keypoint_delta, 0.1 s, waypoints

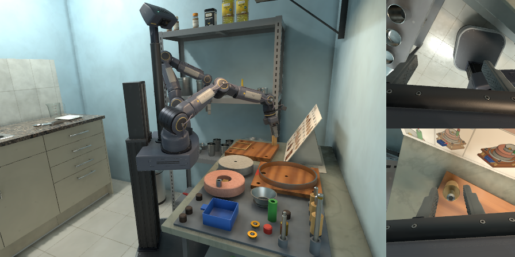R 482 407 1334, 25 97 1, 2 0 -100, 42. L 93 290 1578, 0 100 0, 6 0 -100, 110. Base. Camera 503, -1 25 97, 100 5 0

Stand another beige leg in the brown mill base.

R499456497500500499501500499 L500500500500500500500500500 B500500500
